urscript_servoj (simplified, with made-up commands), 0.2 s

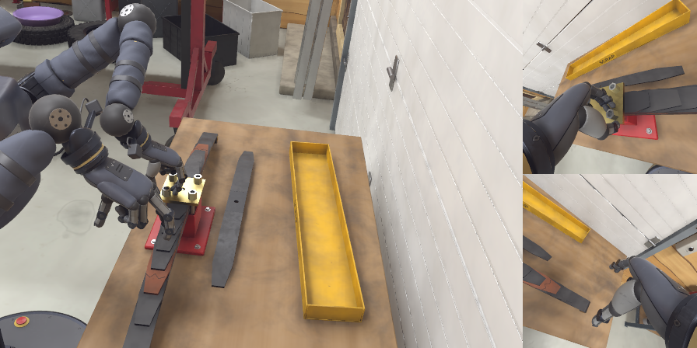R joints 108 62 -67 109 -96 99 -135, 492 -290 320, 0 0 -100, 100 0 0, 96, tips 15 -12 123, 23 106 124, 6 106 125, -10 40 66, -21 39 60. L joints 129 19 -117 122 85 -82 125, 454 73 145, 0 0 -100, -88 -47 0, 27, tips 15 -26 124, 23 -68 125, 6 -68 125, -10 -41 65, -21 -38 58. Torso joints 599. Base. Camera 731 -984 892, -4 85 -53, 99 10 8
right: servoj([1.8829, 1.0828, -1.1630, 1.9096, -1.6802, 1.7248, -2.3547])
right: rq_move(0)
right: set_thumb([0.015, -0.012, 0.123])
right: set_index([0.023, 0.106, 0.124])
right: set_middle([0.006, 0.106, 0.125])
right: set_ring([-0.010, 0.040, 0.066])
right: set_little([-0.021, 0.039, 0.060])
left: servoj([2.2536, 0.3375, -2.0368, 2.1285, 1.4799, -1.4321, 2.1836])
left: rq_move(183)
left: set_thumb([0.015, -0.026, 0.124])
left: set_index([0.023, -0.068, 0.125])
left: set_middle([0.006, -0.068, 0.125])
left: set_ring([-0.010, -0.041, 0.065])
left: set_little([-0.021, -0.038, 0.058])
set_torso([0.599])
set_base([0.000, 0.000, 0.0000])

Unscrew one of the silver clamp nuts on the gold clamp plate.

right: servoj([1.8806, 1.0834, -1.1644, 1.9114, -1.6823, 1.7229, -2.3539])
right: set_ring([-0.010, 0.040, 0.067])
left: servoj([2.2417, 0.5250, -2.0452, 2.2356, 1.2944, -1.1914, 1.7471])
left: set_index([0.024, -0.068, 0.126])
left: set_ring([-0.010, -0.041, 0.066])
left: set_little([-0.021, -0.039, 0.059])
set_torso([0.601])
